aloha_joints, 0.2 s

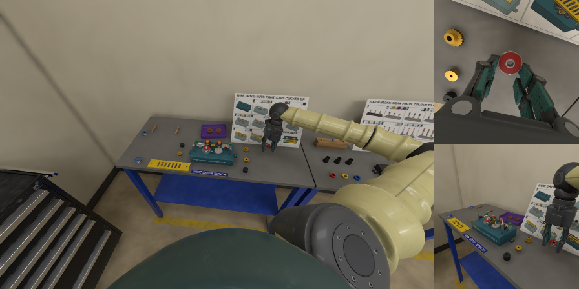R joints 112 104 60 119 -99 -86 -121, 455 -636 69, 0 0 -100, -67 -74 0, 38. Torso joints 702. Base. Head -35 45. Camera 117 -52 703, 58 -40 -71, -57 -82 0
[1.963, 1.820, 1.047, 2.076, -1.724, -1.498, -2.119, 0.34, 0.702, 0.000, 0.000, 0.000, -0.611, 0.786]

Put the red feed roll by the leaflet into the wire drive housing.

[1.985, 1.769, 1.076, 2.116, -1.686, -1.546, -2.039, 0.26, 0.702, 0.000, 0.000, 0.000, -0.610, 0.786]
